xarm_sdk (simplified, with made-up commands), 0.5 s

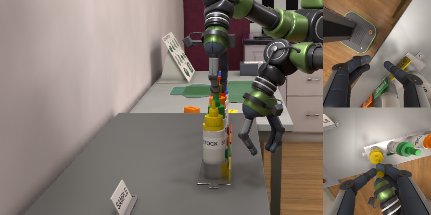R 436 124 241, -1 -7 -100, -16 -98 7, 1, tips 0 -8 144, 12 6 145, -12 14 147. L 322 118 82, -7 -2 -100, 89 45 -7, 30, tips 0 24 145, 12 -23 146, -12 -23 147. Base. Camera 394 1327 483, 15 -96 -23, -99 -14 -3
right.set_servo_cartesian([435.8, 123.5, 240.9, 176.1, 0.0, -9.5])
right.set_gripper_position(7)
right.move_thumb(0.0, -8.4, 143.9)
right.move_index(11.5, 5.8, 145.3)
right.move_middle(-11.5, 13.7, 147.1)
left.set_servo_cartesian([322.4, 117.8, 81.6, -176.0, -0.9, 116.9])
left.set_gripper_position(200)
left.move_thumb(0.0, 23.8, 145.3)
left.move_index(11.5, -23.2, 146.2)
left.move_middle(-11.5, -22.9, 146.8)
base.move(0.0, 0.0, 0.0)

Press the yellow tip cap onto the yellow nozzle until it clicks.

right.set_servo_cartesian([447.1, 123.9, 226.3, 179.3, 0.0, -9.5])
right.set_gripper_position(0)
right.move_thumb(0.0, -1.2, 140.9)
right.move_index(11.5, 5.0, 144.5)
right.move_middle(-11.5, -2.3, 140.1)
left.set_servo_cartesian([322.4, 117.9, 81.6, -176.0, -0.9, 116.9])
left.set_gripper_position(202)
left.move_thumb(0.0, 23.3, 144.9)
left.move_index(11.5, -23.7, 146.1)
left.move_middle(-11.5, -22.8, 146.8)
base.move(-0.1, 0.2, 0.0)
